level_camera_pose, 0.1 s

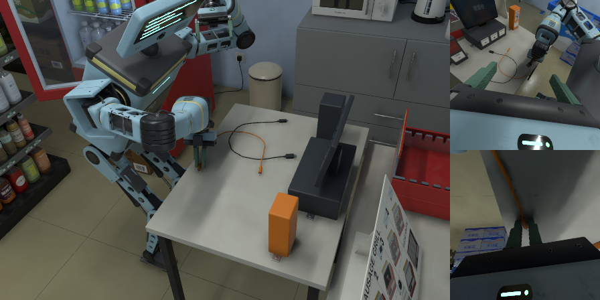R -151 963 1085, -7 90 -43, 99 0 -16, 14. L -78 639 1427, 6 50 -86, -100 0 -7, 110. Base. Camera 979, -4 64 77, 100 6 0
R462741521493590457599500484014 L480660607506550414400500493110 B500500500

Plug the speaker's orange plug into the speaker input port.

R462742521492590457599501484000
